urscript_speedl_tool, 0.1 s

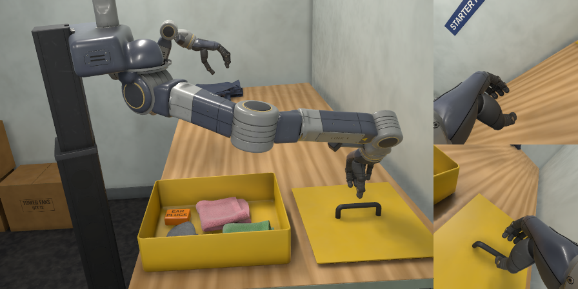R 332 540 949, 0 100 0, 0 0 100, 43, tips 15 18 125, 21 75 126, 4 76 125, -13 76 122, -28 78 109. L -14 309 1546, 33 94 4, -94 34 -9, 46, tips 15 -16 124, 21 -77 126, 4 -78 126, -13 -78 121, -28 -80 109. Base. Camera 639, -3 38 93, 100 8 0

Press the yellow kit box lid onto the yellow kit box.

speedl(in_tool([0.000, 0.000, 0.000, 0.00, 0.00, 0.00]), a=5) # right
rq_move(142) # right
set_thumb([0.000, 0.000, 0.000]) # right
set_index([0.000, 0.000, 0.000]) # right
set_middle([0.000, 0.000, 0.000]) # right
set_ring([0.000, 0.000, 0.000]) # right
set_little([0.000, 0.000, 0.000]) # right
speedl(in_tool([0.000, 0.000, 0.000, 0.00, 0.00, 0.00]), a=5) # left
rq_move(133) # left
set_thumb([0.000, 0.000, 0.000]) # left
set_index([0.000, 0.000, 0.000]) # left
set_middle([0.000, 0.000, 0.000]) # left
set_ring([0.000, 0.000, 0.000]) # left
set_little([0.000, 0.000, 0.000]) # left
set_base([0.000, 0.000, 0.00])
